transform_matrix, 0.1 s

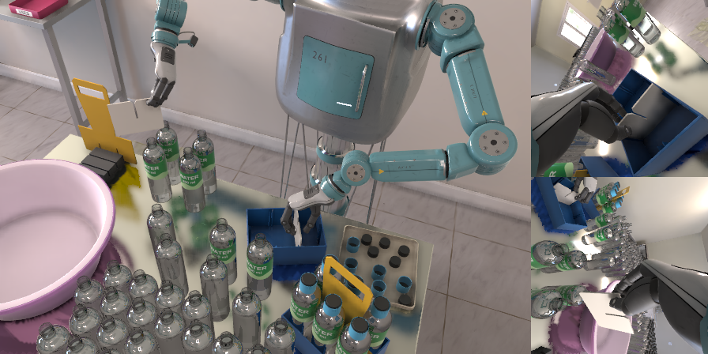R 449 -337 317, 41 -30 -86, 64 77 4, 0, tips 15 40 124, 21 53 125, 4 53 125. L 448 97 100, 19 5 -98, -53 85 -6, 18, tips 15 -30 125, 22 -64 126, 4 -63 126. Base. Camera 1123 385 1003, -61 -36 -71, -52 85 2
right matrix: -0.652 0.640 0.408 0.449 0.568 0.768 -0.297 -0.337 -0.503 0.038 -0.864 0.317; gripper: 0.000; thumb: 0.015 0.040 0.124; index: 0.021 0.053 0.125; middle: 0.004 0.053 0.125
left matrix: -0.825 -0.531 0.192 0.448 -0.532 0.845 0.053 0.097 -0.190 -0.058 -0.980 0.100; gripper: 0.018; thumb: 0.015 -0.030 0.125; index: 0.022 -0.064 0.126; middle: 0.004 -0.063 0.126
base: 0.000 0.000 0.000

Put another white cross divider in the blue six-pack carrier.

right matrix: -0.731 0.519 0.443 0.437 0.467 0.854 -0.231 -0.286 -0.498 0.038 -0.866 0.335; thumb: 0.017 0.056 0.118; index: 0.020 0.043 0.121; middle: 0.004 0.047 0.122
left matrix: -0.850 -0.490 0.194 0.448 -0.492 0.870 0.044 0.084 -0.190 -0.058 -0.980 0.128; gripper: 0.019; thumb: 0.015 -0.031 0.125
